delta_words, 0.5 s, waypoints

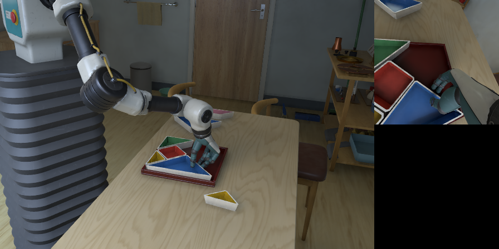R 57 634 1083, -34 93 -10, 77 34 54, 18, tips 14 30 124, 24 63 126, 6 63 125, -10 41 61, -22 40 56. Base. Camera 1413, 1 41 91, 100 -3 0

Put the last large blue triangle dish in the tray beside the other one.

R up 22 away 2 ccw 1 close 1t500500500i499500500m500500500r500500504l500500502 B500500500
